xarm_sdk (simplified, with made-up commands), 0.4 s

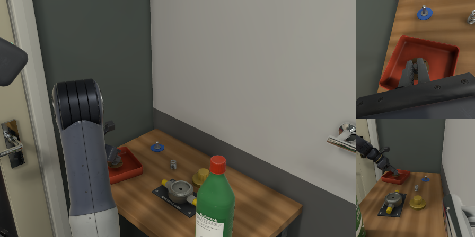R 433 307 47, 70 10 -70, 14 -99 0, 11. Camera -360 -497 809, 72 50 -48, 57 -82 1
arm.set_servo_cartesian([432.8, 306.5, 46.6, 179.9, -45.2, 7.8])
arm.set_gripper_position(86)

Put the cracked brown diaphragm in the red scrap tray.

arm.set_servo_cartesian([432.9, 307.4, 38.3, 179.9, -45.1, 9.5])
arm.set_gripper_position(1)
